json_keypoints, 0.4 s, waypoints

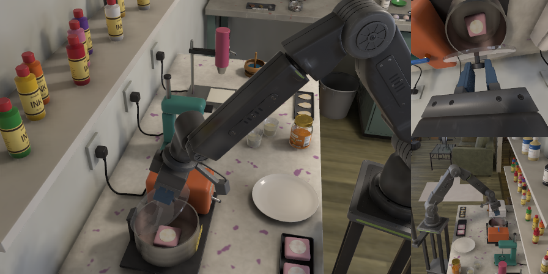R 451 227 177, 32 8 -94, -25 97 0, 23. Camera 111 737 805, 34 -70 -62, -90 -44 0
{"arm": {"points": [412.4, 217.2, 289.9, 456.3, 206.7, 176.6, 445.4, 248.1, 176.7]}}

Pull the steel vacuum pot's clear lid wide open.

{"arm": {"points": [463.5, 230.9, 325.8, 511.9, 225.0, 214.7, 502.8, 260.2, 214.8]}}
